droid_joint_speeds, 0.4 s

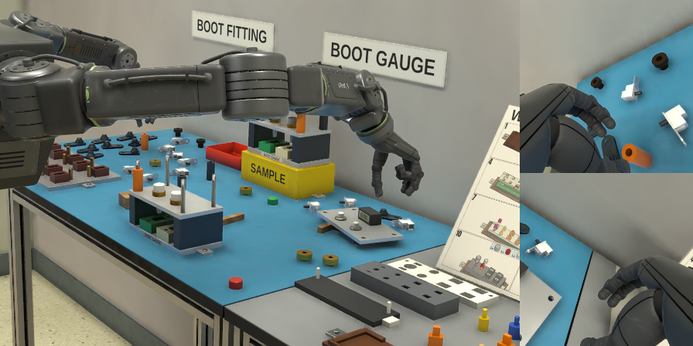R joints 101 43 -111 72 74 -52 50, 683 -300 122, 0 0 -100, 98 -19 0, 42, tips 13 12 104, 20 66 106, 5 67 106, -8 34 55, -18 33 50. L joints 96 53 -122 41 99 -40 24, 634 583 76, 0 0 -100, -85 -52 0, 33, tips 13 -17 104, 19 -63 105, 5 -63 105, -9 -34 55, -18 -33 50. Torso joints 652. Base. Camera -338 -1383 549, 54 80 -27, 83 -55 4

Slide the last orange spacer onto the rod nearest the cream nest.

[0.00, 0.00, 0.00, 0.00, 0.00, 0.00, 0.00, 0.47, 0.000, 0.000, 0.000, 0.000, 0.000, 0.000, 0.000, 0.000, 0.000, 0.000, 0.000, 0.000, 0.000, 0.000, 0.000, -0.20, -0.05, 0.05, -0.10, 0.02, 0.14, 0.03, 0.62, 0.000, -0.007, 0.000, 0.001, 0.009, 0.000, 0.001, 0.007, 0.000, 0.000, 0.000, 0.000, 0.000, 0.000, 0.000, 0.000, 0.000, 0.000, 0.000]
